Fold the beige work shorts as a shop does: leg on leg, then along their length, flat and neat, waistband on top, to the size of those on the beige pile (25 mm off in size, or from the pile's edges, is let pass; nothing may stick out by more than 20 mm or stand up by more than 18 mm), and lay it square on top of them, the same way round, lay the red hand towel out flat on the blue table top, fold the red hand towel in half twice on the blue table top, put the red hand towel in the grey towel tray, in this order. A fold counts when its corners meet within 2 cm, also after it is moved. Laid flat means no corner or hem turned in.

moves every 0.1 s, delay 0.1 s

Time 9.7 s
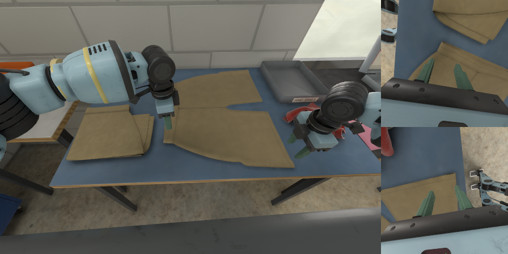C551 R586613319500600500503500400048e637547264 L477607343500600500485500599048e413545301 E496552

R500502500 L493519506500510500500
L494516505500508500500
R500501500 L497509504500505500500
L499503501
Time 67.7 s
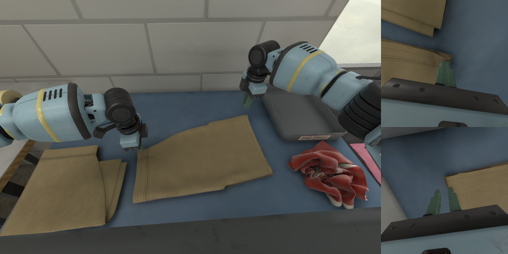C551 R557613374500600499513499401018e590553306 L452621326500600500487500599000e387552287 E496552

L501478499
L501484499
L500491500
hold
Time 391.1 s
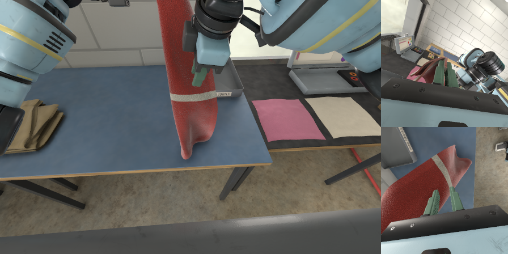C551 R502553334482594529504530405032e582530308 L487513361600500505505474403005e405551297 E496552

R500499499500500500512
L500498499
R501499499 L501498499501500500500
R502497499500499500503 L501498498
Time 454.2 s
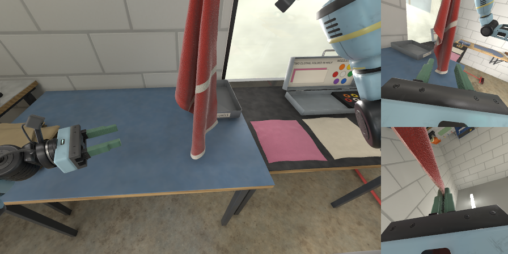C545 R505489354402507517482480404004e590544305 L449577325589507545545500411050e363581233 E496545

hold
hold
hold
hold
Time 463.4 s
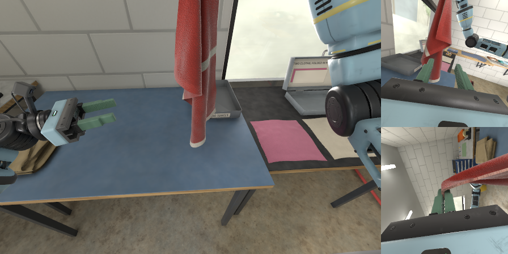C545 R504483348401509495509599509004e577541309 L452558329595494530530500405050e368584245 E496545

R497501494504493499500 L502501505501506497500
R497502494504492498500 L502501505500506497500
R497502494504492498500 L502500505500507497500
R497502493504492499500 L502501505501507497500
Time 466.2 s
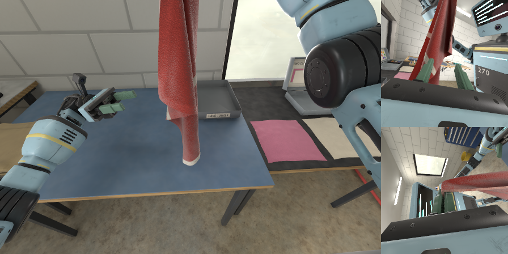C545 R499487334422524442496590543004e556522308 L456560342592469475474500404050e399586279 E496545

hold
hold
hold
hold
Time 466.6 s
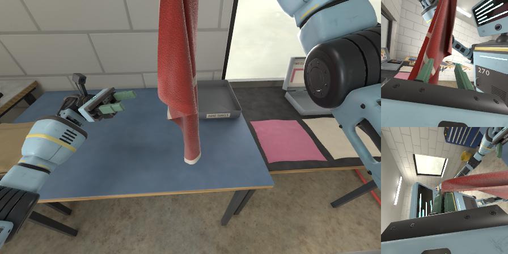C545 R499487334422524442496590543004e556522308 L456560342592469475474500404050e399586279 E496545

hold
hold
hold
hold
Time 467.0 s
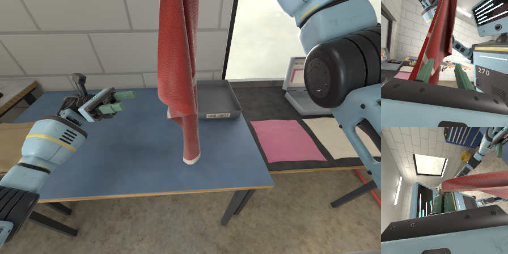C545 R499487334422524442496590543004e556522308 L456560342592469475474500403050e399586279 E496545

hold
hold
hold
hold
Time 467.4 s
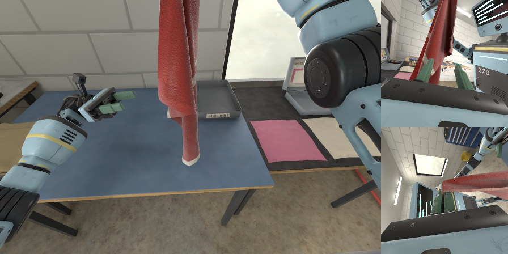C545 R499487334422524442496590543004e556522308 L456560342592469475474500403050e399586279 E496545

hold
hold
hold
hold
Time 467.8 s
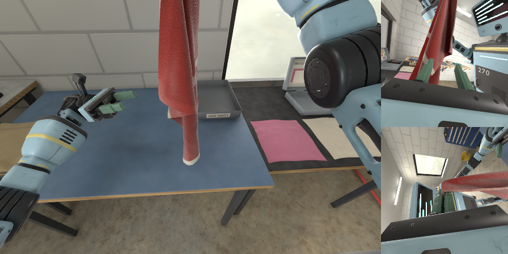C545 R499487334422524442496590543004e556522308 L456560342592469475474500403050e399586279 E496545

hold
hold
hold
hold
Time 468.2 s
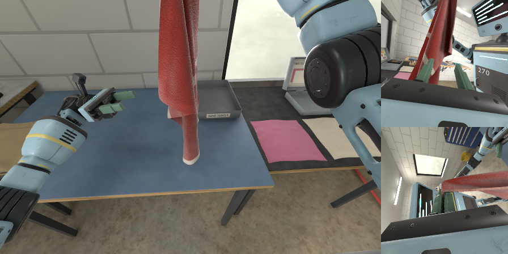C545 R499487334422524442496590543004e556522308 L456560342592469475474500403050e399586279 E496545

hold
hold
hold
hold
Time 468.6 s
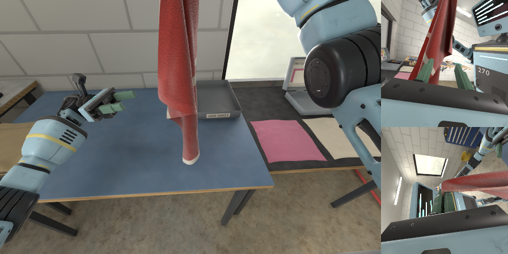C545 R499487334422524442496590543004e556522308 L456560342592469475474500403050e399586279 E496545

hold
hold
hold
hold
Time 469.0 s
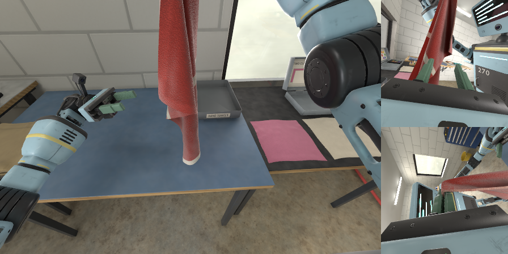C545 R499487334422524442496590543004e556522308 L456560342592469475474500403050e399586279 E496545

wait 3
L504499498500501499500
L508498496500502498497
L512497495499503498500
L514496494499504498500
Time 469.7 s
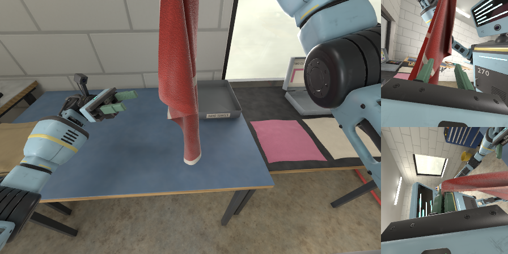C545 R499487334422524442496590543004e556522308 L458560341591468474472500404048e400587279 E496545

L515495492499504497500
L516494492499505496497
L517493491499505496500
L518492491499505496500
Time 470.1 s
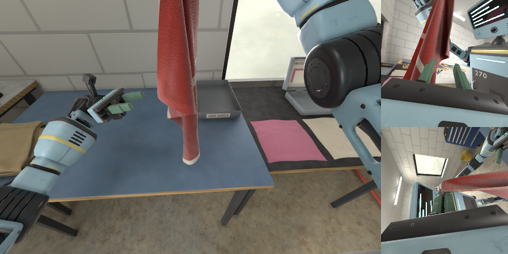C545 R499487334422524442496590543004e556522308 L465557338587463468465500406044e404589280 E496545

L518493491498505496500
L518492491498505496497
L518492491499504497500e506503501
L518492491
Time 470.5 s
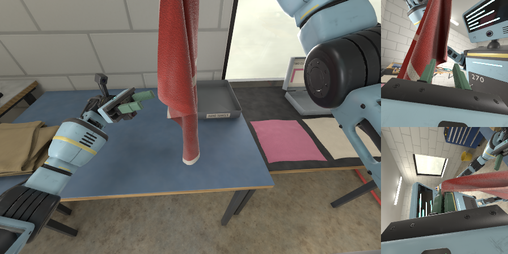C545 R499487334422524442496590543004e556522308 L472554334583458464460500409041e408591281 E496545

L517492492
L516491492
L515492493
L513493494
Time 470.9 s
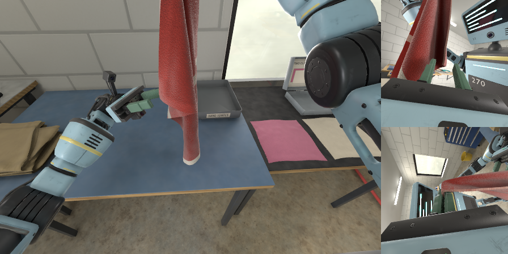C545 R499487334422524442496590543004e556522308 L480550330582457462458500409041e410592281 E496545

L511494495
L508495496
L504497498
hold
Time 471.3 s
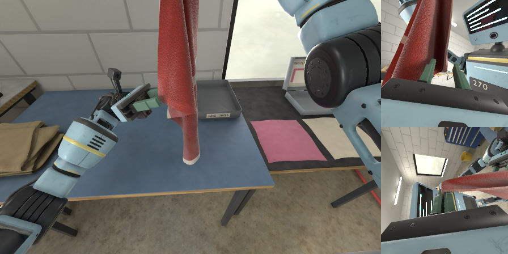C545 R499487334422524442496590543004e556522308 L484547328582457462458500409041e411592281 E496545

hold
L500500500500500500460
hold
hold
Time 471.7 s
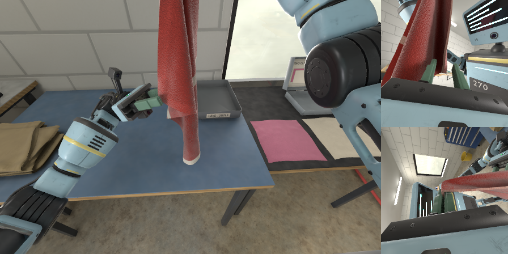C545 R499487334422524442496590543004e556522308 L484547328582456462458500409030e411592281 E496545

hold
hold
hold
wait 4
R500499500498501499500 L496499500501498502500
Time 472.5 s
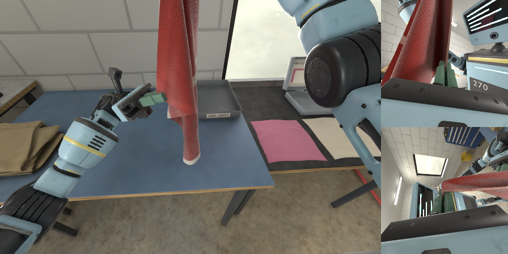C545 R499487334422524442496590543004e556522308 L484547328582456462458500409003e411592281 E496545

R500499500496502499500 L493497500502496504500
R500499500495503498500 L491496499502496505500
R499499501495504498500e508506501 L491497499502495506500
R499499501494505498500 L490496500502495506500
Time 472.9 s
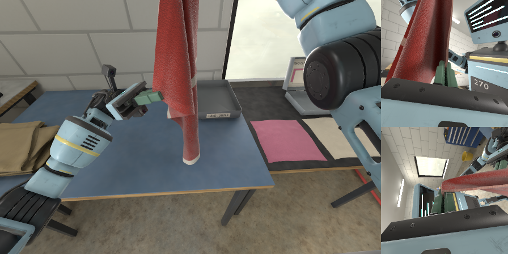C545 R499486334421523443500593538004e558524308 L482546328586462465463500407003e405591279 E496545

R500500501494505498500 L489496500502495506500
R500500501494504498500 L489495500503494506500
R500499500494504497500 L489495500503494507500
R499499500493505497500 L489494500503494507500
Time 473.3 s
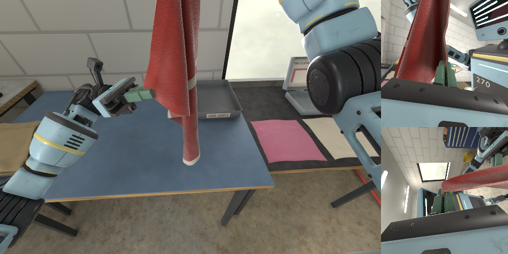C545 R499486334418521447505596529004e561527309 L477544328592472471470501404003e397587277 E496545

R499499500493505497500 L488494500503494507500
R500500500493505498500 L488494500503493507500
R500500500493505497500 L488494500503493507500
R499500500492505497500 L488493500503493507500
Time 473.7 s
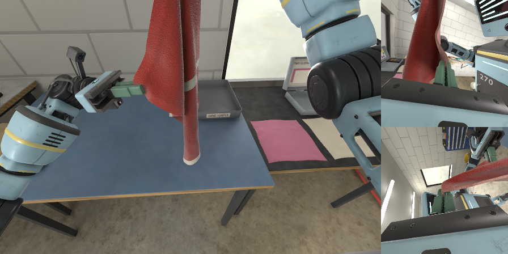C545 R498486334415519451511598518004e563531309 L472542328596483479479502402003e390583275 E496545

R499499499492505497500 L488492500503493508500
R499501499492506497500 L487493500503493508500
R500501499492506497500 L487492500503493508500
R500501499492506497500 L487492500503492508500
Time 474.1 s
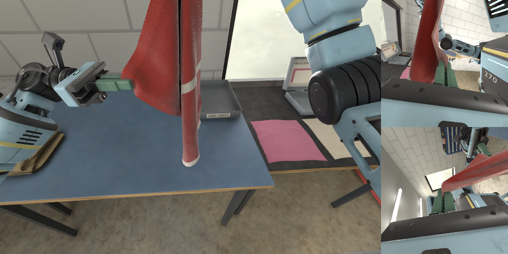C545 R498486334412518455516598507004e565534310 L467539328599493487488505401003e384579273 E496545

R499500499492506497500 L487491500503492509500
R499500499491506497500 L487491500504492509500
R500500498491506496500 L487490500504493509500
R500501498491506496500 L487490500504493508500
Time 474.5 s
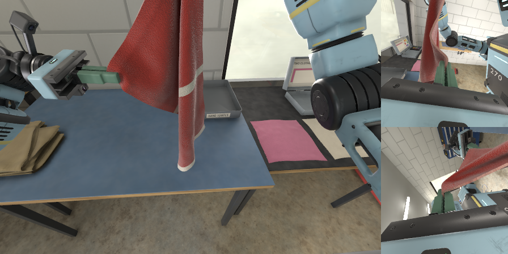C545 R498487334409517461521598493004e568537310 L462535328600506499498509400003e377571270 E496545

R500501498491506497500 L487489500504492509500
R499501498490506498500e511507499 L486488499504493509500
R499500497489506499500 L486486498504494509500
R499501496488505499500 L486485497504495508500
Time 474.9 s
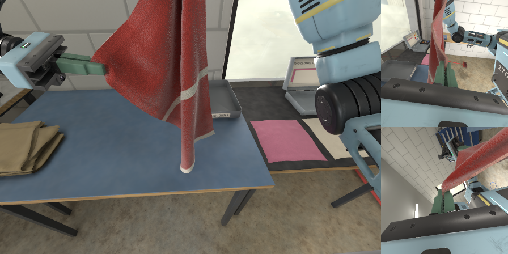C545 R497487333407516467524594478004e572540309 L456530328598519510507515401003e371564267 E496545

R499502495488505499500 L486483496504495508500
R499502495489506499500 L485482495505495509500
R499502495489506499500 L486481494505495509500
R499502493488505499500 L486481493504495509500
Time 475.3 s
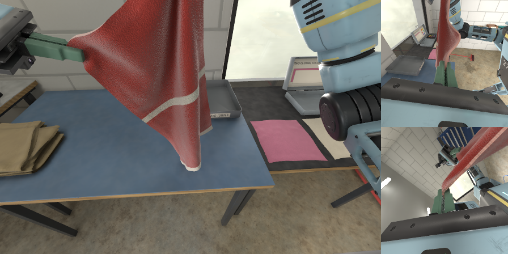C545 R497488330404512474523588458004e577545309 L449522326593532520512523404003e367553264 E496545

R499503493488506499500 L486482492504495509500
R499503493488506499500 L487483492505495509500
R499503492488506499500 L489483492505495509500
R500503492488505499500e514504496 L490485492504495509500
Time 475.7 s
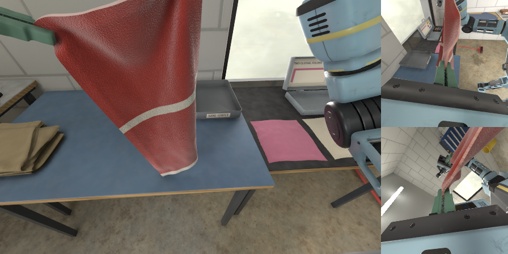C545 R496489328403510479521579443004e580548308 L444515323587541528516530406003e365547263 E496545

R500504492489505499500 L491487491504495509500
R500504492489505499500 L492490491505496509500
R499504491489505500500 L493492492505496508500
R499504489491503501500 L494494491504497507500
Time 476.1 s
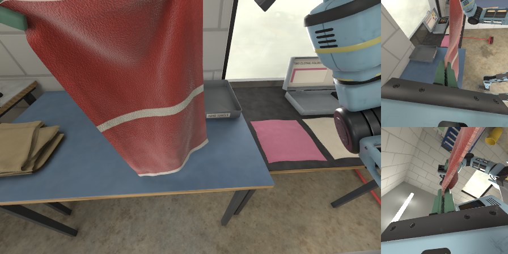C545 R496491324401509485517568429004e586550306 L440510319579550536517539409003e364541261 E496545

R500505487494502501500 L496495489503498506500
R500505486495501501500 L497496487503499506500
R500506485495501501500 L497496485503500506500
R501507485495501501500 L497496484503500506500
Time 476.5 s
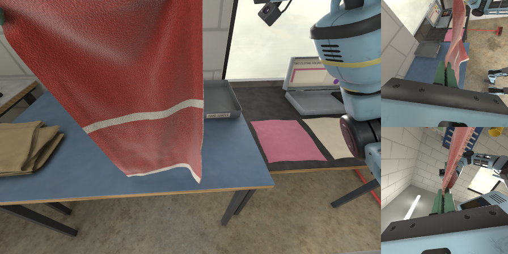C545 R496493319401506488513560421004e590553305 L438508315572555542516545412003e363538259 E496545

R501508484495500501500 L497496484503499506500
R500508484495500501500 L498497485503499506500e496491491
R500508484495501501500e512507494 L498497485503499506500e497492492
R500509485494501501500e512507493 L498498486503500505500
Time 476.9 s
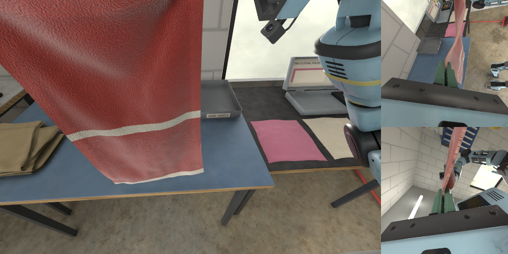C545 R496497311401504489511553416004e595557302 L436506307566560545513550415003e361533255 E496545

R501509487495501501500e511507493 L498498488503500505500
R500511489495500501500 L498499490503500506500
R500510491495500501500 L499499492503499505500
R500510493496500501500 L500499494503499504500
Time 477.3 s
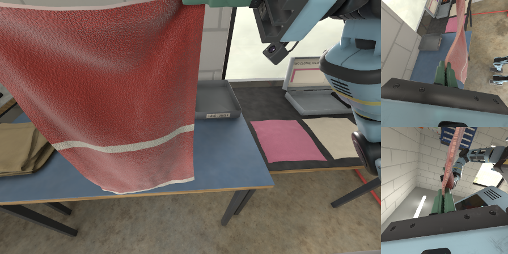C545 R496501306400501490509546412004e598561299 L435505302561563548509555417003e361532254 E496545

R500510496497501501500 L499500496502500504500
R500511497 L500502497
R501511498499500500500 L500504498
R501511498 L500507499
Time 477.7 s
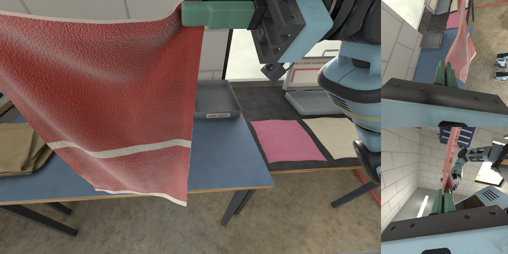C545 R496505304400500491508543410004e600564298 L435506301558565550507557418003e361531254 E496545

R500511499 L500509499
R500512499 L500511498
R500513499 L500512498
R500512498 L500513499
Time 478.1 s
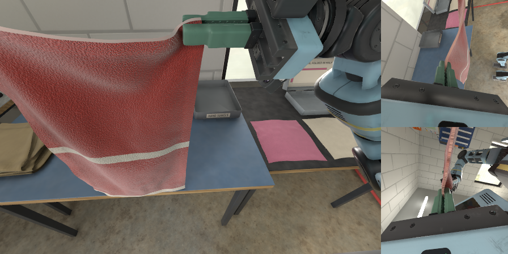C545 R496510304400500491508543410004e601568296 L435509300558564550507557418003e359533251 E496545

R500512499 L500514500
R500513499 L500515499
R500512499 L500514499
R500511499 L500514500
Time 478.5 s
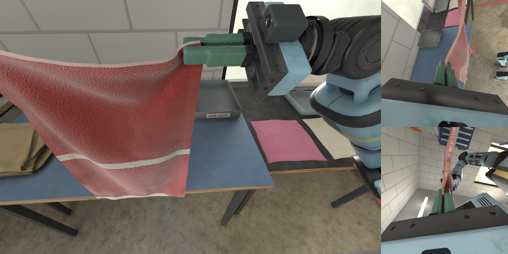C545 R496516303400500491508543410004e602572294 L435515300558565550507557418003e358536247 E496545

R500512500e505506494 L500515500
R500512500 L500514500
R500510500 L500512499
R500506500 L500508499
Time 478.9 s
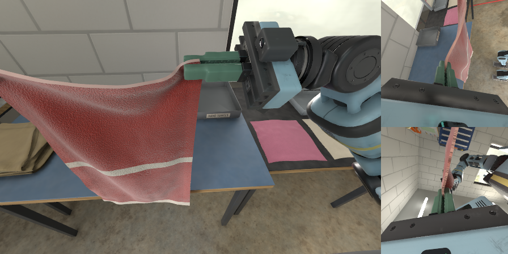C545 R496521303400500491508543410004e604575291 L436522300558565550507557418003e355539242 E496545

hold
hold
hold
hold
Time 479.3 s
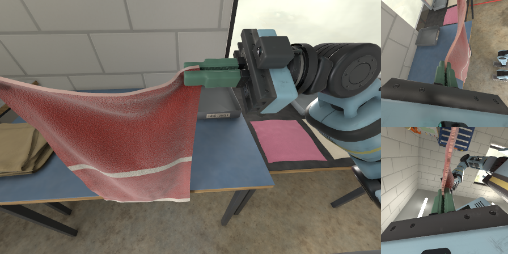C545 R496522303400500491508543410004e604576291 L435524300558565550507557418003e355539241 E496545

hold
hold
hold
hold
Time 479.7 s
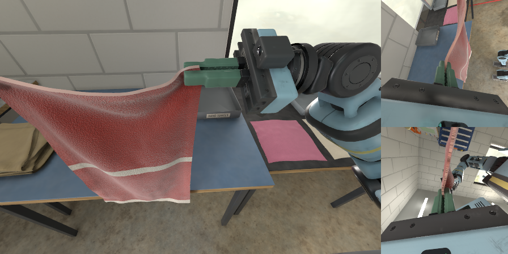C545 R496522303400500491508543410004e604576291 L435524300558565550507557418003e355539241 E496545

hold
hold
hold
hold
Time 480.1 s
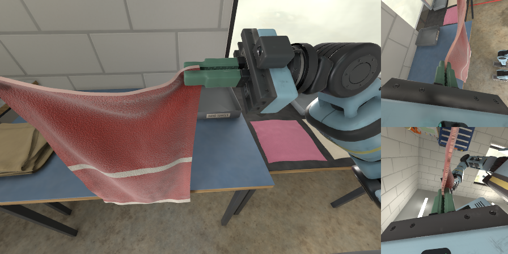C545 R496522303400500491508543410004e604576291 L435524300558565550507557418003e355539241 E496545

hold
hold
hold
hold
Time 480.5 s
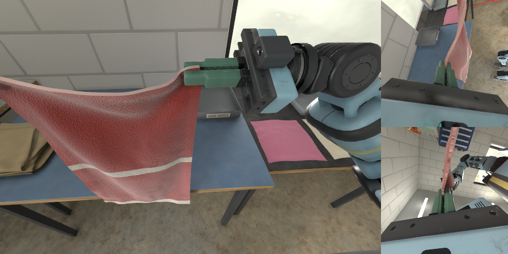C545 R496522303400500491508543410004e604576291 L436524300558565550507557418003e355539241 E496545

hold
hold
hold
R500500506499501500500 L499500507
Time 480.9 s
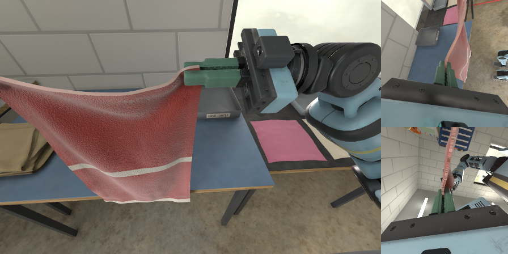C545 R496522303400500491508543410004e604576291 L436524300558565550507557418003e355539241 E496545

R500501513498502500500 L498500513499499500500
R499501517497502500500 L498501517497499500500
R499501518497501500500 L498501518497500500500
R499501518497501500500 L498501518498500500500
